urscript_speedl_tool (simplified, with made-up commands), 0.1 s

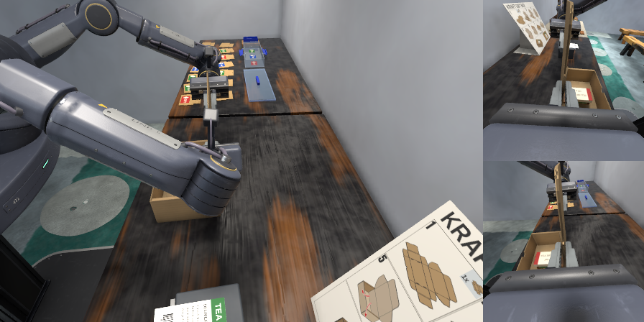R -75 335 485, -11 35 93, 99 0 12, 8. L -93 337 656, 9 35 -93, -100 0 -9, 6. Base. Camera 1307, -1 61 79, 100 2 0

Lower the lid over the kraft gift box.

right: speedl(in_tool([-0.010, -0.053, 0.001, -0.14, 0.04, -0.51]), a=5)
right: rq_move(255)
left: speedl(in_tool([-0.008, 0.062, 0.008, 0.17, 0.04, 0.52]), a=5)
left: rq_move(254)
set_base([0.000, 0.000, 0.00])
